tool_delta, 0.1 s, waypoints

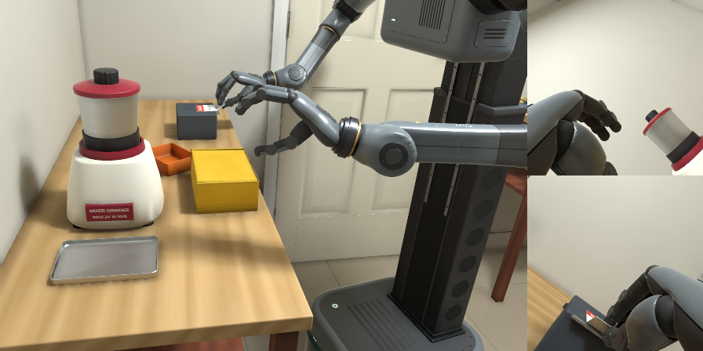R -98 367 1295, -69 71 -14, -70 -70 -13, 0, tips 17 39 123, 24 52 125, 6 53 124, -13 50 122. L -2 246 721, -91 42 5, 41 90 -17, 60, tips 17 -9 124, 27 -85 125, 6 -85 125, -16 -85 121. Base. Camera 462, 2 42 91, 100 -5 0

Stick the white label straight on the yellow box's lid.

R499523492500500499501t501511497i499494498m500497499r500497499 L500500500500500500501t500500500i500501500m500500500r500500500 B500500500
